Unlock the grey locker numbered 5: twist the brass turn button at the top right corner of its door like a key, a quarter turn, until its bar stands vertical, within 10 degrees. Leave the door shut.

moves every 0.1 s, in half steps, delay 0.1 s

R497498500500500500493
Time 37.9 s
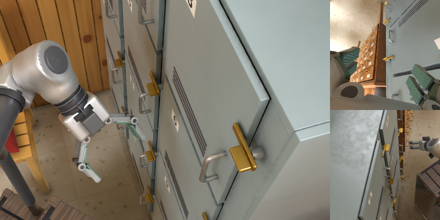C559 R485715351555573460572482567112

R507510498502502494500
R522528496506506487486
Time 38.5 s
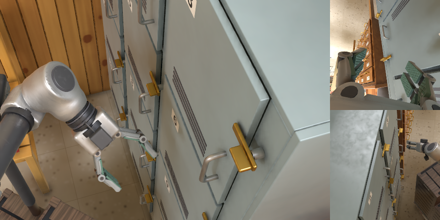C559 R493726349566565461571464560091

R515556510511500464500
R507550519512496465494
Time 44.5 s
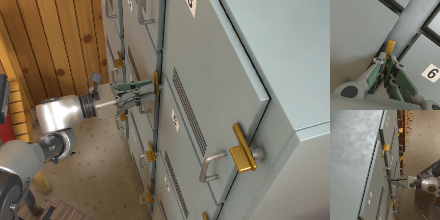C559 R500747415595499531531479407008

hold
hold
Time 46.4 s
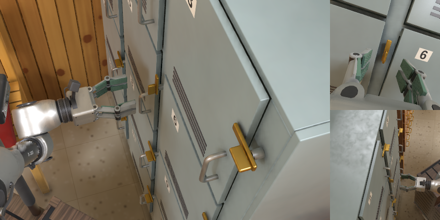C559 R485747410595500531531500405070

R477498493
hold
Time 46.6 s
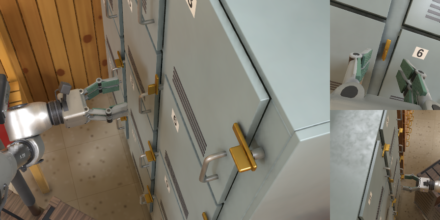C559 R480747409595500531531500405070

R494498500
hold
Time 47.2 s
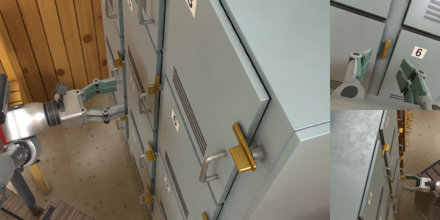C559 R479747408595500531531500405070

hold
hold
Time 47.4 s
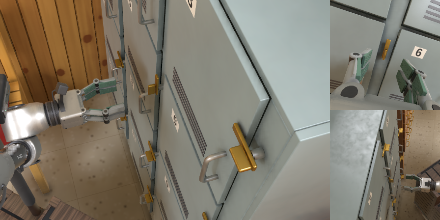C559 R479747408595500531531500405070

hold
hold
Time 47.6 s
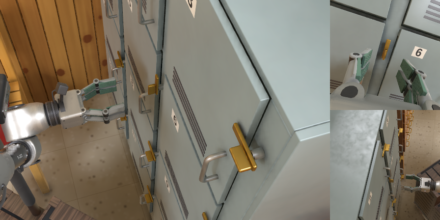C559 R479747408595500531531500405070

done
